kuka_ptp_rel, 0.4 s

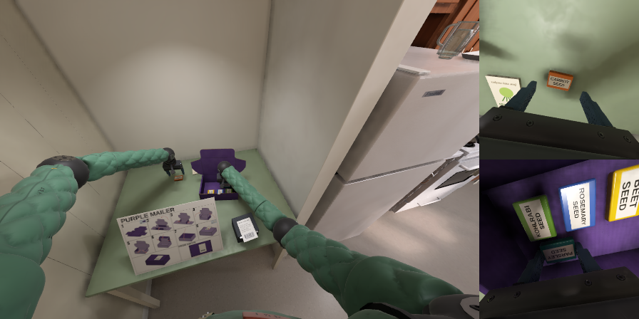R joints 35 0 -37 61 14 -81 34, 884 31 20, 18 -1 -98, 3 100 0, 59. L joints 74 33 -111 56 89 -49 33, 970 384 74, 17 2 -99, -10 99 0, 85. Torso joints 928. Base. Head -5 41. Camera 153 -2 914, 74 -6 -67, -8 -100 0

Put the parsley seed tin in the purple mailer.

R: PTP_REL {A1 0.03, A2 0.03, A3 0.04, A4 0.31, A5 0.07, A6 -0.49, A7 0.02}
R: GRIP(69.8)
L: PTP_REL {A1 -1.96, A2 -2.15, A3 0.15, A4 -4.85, A5 2.19, A6 1.19, A7 -3.67}
